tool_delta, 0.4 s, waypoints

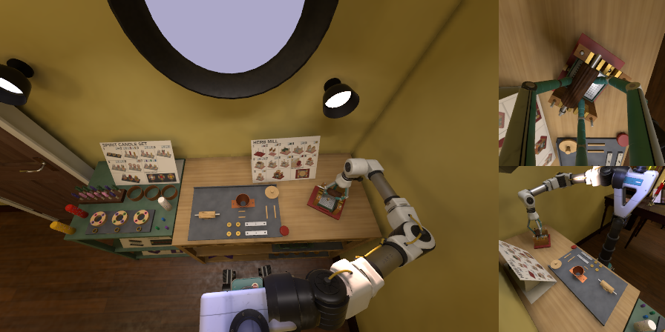R 481 1073 499, -1 100 1, -47 0 -88, 50, tips 0 -29 200, 27 17 200, -29 15 200. Base. Camera 1184, -1 84 54, 100 1 0

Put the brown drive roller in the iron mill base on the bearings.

R500500512500500500486t500523493i500483498m499486498 B500500500
